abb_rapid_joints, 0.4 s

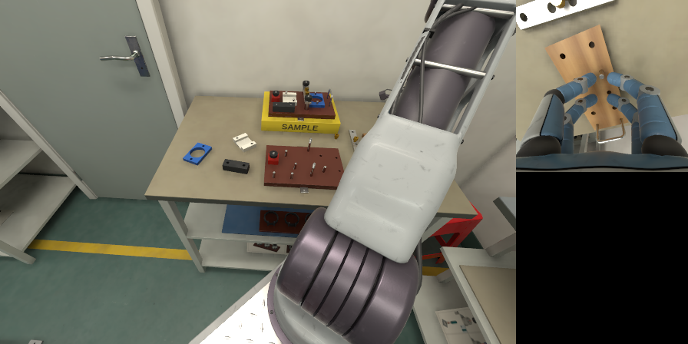R joints 73 50 77 0 53 -16, 493 -645 50, 1 0 -100, 54 -84 1, 15, tips 18 -15 147, 18 16 146, -18 15 146, -18 -15 146. Torso joints 373. Base. Camera 287 141 543, 53 -42 -74, -63 -78 0
MoveAbsJ [73.1,49.7,77.4,0.5,52.5,-15.8], vmax, fine, tool0;
g_MoveTo 14.8;
Set_thumb [18.4,-15.2,146.6];
Set_index [18.4,15.6,146.3];
Set_middle [-18.4,15.2,146.2];
Set_ring [-18.4,-15.3,146.1];
Set_torso [372.9];
Set_base [0.0,0.0,0.0];

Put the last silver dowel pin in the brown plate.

MoveAbsJ [73.1,50.5,77.6,0.5,51.5,-15.8], vmax, fine, tool0;
g_MoveTo 15.1;
Set_index [18.4,15.7,146.3];
Set_middle [-18.4,14.5,146.2];
Set_ring [-18.4,-15.4,146.1];
Set_base [0.1,0.1,0.0];
